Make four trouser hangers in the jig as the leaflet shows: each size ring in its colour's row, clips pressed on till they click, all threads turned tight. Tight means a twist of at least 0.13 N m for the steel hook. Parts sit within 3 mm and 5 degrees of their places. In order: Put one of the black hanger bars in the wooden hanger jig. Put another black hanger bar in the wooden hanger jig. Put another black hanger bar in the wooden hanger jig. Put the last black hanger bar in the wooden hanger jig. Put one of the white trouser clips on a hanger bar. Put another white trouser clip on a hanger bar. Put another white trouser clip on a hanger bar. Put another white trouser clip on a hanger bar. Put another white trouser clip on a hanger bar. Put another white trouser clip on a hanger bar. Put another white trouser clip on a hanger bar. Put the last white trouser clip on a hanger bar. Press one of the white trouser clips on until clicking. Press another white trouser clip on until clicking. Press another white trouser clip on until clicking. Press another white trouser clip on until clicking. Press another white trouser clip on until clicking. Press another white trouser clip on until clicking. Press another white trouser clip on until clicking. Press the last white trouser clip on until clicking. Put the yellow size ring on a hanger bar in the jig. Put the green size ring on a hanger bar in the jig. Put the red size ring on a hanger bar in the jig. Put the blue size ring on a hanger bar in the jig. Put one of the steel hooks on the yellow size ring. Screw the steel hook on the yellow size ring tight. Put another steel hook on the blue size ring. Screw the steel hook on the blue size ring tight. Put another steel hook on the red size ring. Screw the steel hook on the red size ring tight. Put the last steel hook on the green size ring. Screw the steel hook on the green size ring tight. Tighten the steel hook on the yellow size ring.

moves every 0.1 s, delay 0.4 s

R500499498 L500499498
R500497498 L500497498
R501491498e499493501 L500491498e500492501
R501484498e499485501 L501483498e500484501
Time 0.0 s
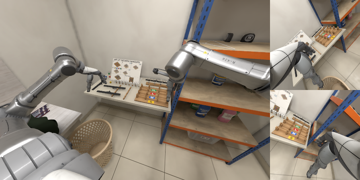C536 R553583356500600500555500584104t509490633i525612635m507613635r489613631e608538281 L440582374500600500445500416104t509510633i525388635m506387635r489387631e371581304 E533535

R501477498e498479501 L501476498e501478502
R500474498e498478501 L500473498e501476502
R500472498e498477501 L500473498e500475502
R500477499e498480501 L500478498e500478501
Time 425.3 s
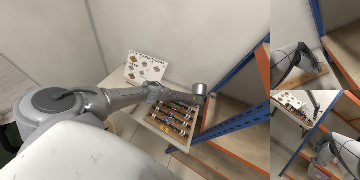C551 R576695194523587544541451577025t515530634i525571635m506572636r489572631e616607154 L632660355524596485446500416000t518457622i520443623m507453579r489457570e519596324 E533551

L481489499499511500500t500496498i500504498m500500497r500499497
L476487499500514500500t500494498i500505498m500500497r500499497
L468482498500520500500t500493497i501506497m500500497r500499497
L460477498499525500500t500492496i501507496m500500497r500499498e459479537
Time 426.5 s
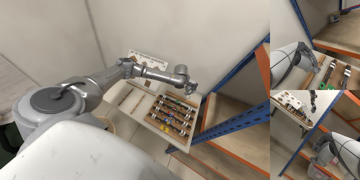C551 R576695194523587544541450577025t515530634i525571635m506572636r489572631e616607153 L600640352510596475405501468000t518457622i520444623m507452568r489453561e483581355 E533551

Lt501491496i501508496
Lt500494497i500504498
Lt500496498i500503499
Lt500495498m500500501
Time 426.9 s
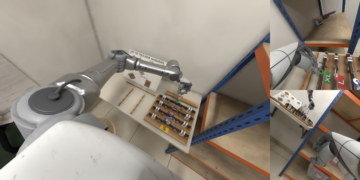C551 R576695194523587544541450577025t515530634i525571635m506572636r489572631e616606153 L588638351503596473400501494000t518457622i520444623m507452567r489453560e475574360 E533551

Lt500495498
Lt500495498r500501500
hold
hold
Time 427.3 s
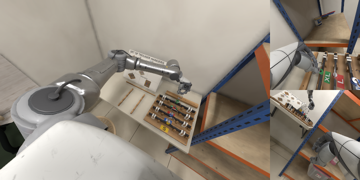C551 R576695194523587544541450577025t515530634i525571635m506572636r489572631e616606153 L588638351502596472400501495000t518457622i520444623m507452567r489453560e475574360 E533551

hold
hold
hold
L499501499
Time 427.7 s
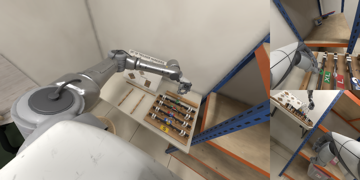C551 R576695194523587544541451577025t515530634i525571635m506572636r489572631e616607153 L588638351502596472400500495000t518457622i520444624m507452568r489454561e475574360 E533551

L500502498500501501500
L500503497
L500502497
L499503497
L499503498
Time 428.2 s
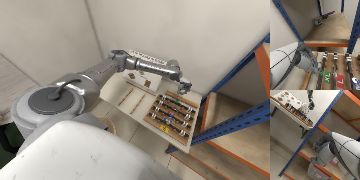C551 R576695194523587544541451577025t515530634i525571635m506572636r489572631e616607153 L588638351502596472400500495000t518457622i520444624m507452568r489454560e475574360 E533551

L499503499
L499503500
L499502500
L499501499
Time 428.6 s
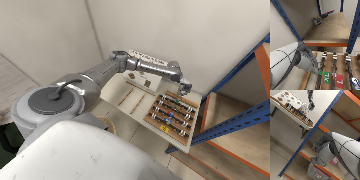C551 R576695194523587544541451577025t515530634i525571635m506572636r489572631e616607153 L589640350501596472400499495000t518457622i520444624m507452568r489454560e476575359 E533551

L498501499
L498501500
L498501500
hold
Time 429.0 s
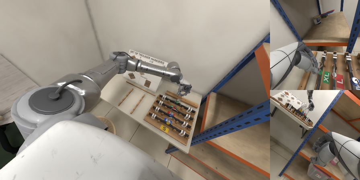C551 R576695194523587544541451577025t515530634i525571635m506572636r489572631e616607153 L589641350501596472400499495000t518457622i520444624m507452568r489454560e477576359 E533551

hold
hold
hold
L499499500
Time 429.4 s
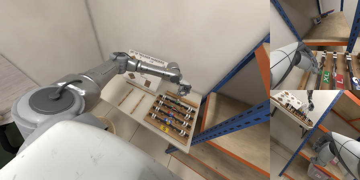C551 R576695194523587544541451577025t515530634i525571635m506572636r489572631e616607153 L589642350501596472400499495000t518457622i520444624m507452568r489454560e477576359 E533551

L499499502
L499499503
L499500503
L498500503t500495497i500502499
L498500502
hold
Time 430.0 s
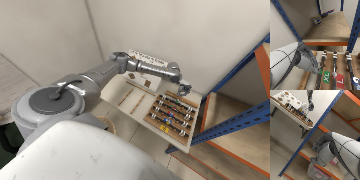C551 R576695194523587544541450577025t515530634i525571635m506572636r489572631e616607153 L589642350501596472400499495000t518457622i520444624m507452568r489454560e477576358 E533551

hold
hold
L499500500t500497499i500501500
Lt500499500i500501500
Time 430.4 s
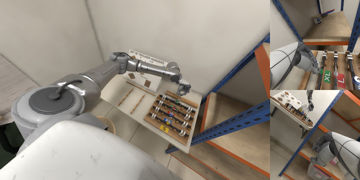C551 R576695194523587544541451577025t515530634i525571635m506572636r489572631e616607153 L589643351501596472400499495000t518457622i520444623m507452568r489454560e477576358 E533551

L499500499501500500500t500501500i500499500
L498501499503502501500
L499504498508506503500t500502500i500498500
L500507497513510506500i500498500e517490498
L500510496517514508500t499506500i499494500r500500501e523487497
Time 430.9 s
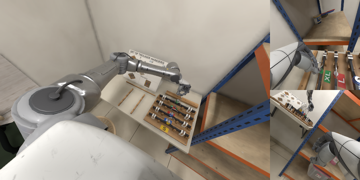C551 R576695194523587544541451577025t515530634i525571635m506572636r489572631e616607153 L589643352501596472400500495000t518457622i520444624m507452568r489454560e477576358 E533551

L500510497519516508500t499508500i499490500m500501505r500502505e524488496
L500506497513520505500i499492500m500502508r500503507
L499501499505524502500t499502500m500502508r500502507
L498499499501534500500m500500506r500500505
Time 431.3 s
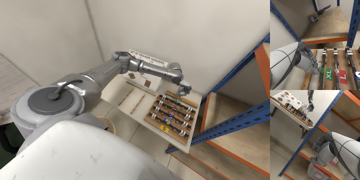C551 R576695194523587544541450577025t515530634i525571635m506572636r489572631e616607153 L589645351494598483400495503000t518459622i520441624m507452568r489454560e481574358 E533551

L498499499500543500500i500501500m500499504r500500504
L499498498500548500500
L500498497499549500500
L499498497499549501500
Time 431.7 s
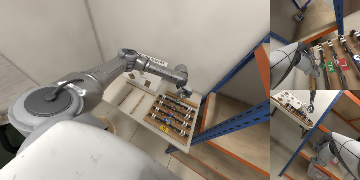C551 R576696194523587544541450577025t515530634i525571635m506572636r489572631e616607154 L589648352485599505406485530007t517466622i519433623m507454576r489457567e488570357 E533551

L498498497500547501500
L498498498500539500500
L498498498500526501500
L498496499500503501500e508496495
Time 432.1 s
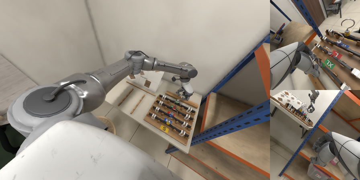C551 R576695194523587544541451577025t515530634i525571635m506572636r489572631e616607153 L589649351492599513446485583007t517466622i519433623m507453579r489457571e500571351 E533551

L498493500501480501500e486495512
L498489502501459500500e467494525
L498487502500446500500e457493528
L498487501499443499500e457489526
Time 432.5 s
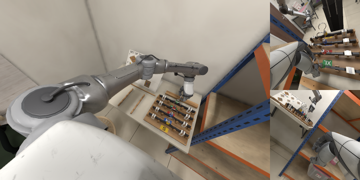C551 R576696194523587544541451577025t515530634i525571635m506572636r489572631e616607153 L589648351500599515498485599007t517466622i519433623m507453580r489457571e513572343 E533551

L498489500500446499500e464488520
L498493500500448499500
L499497500500449498500e476502509
L498499500500449498500
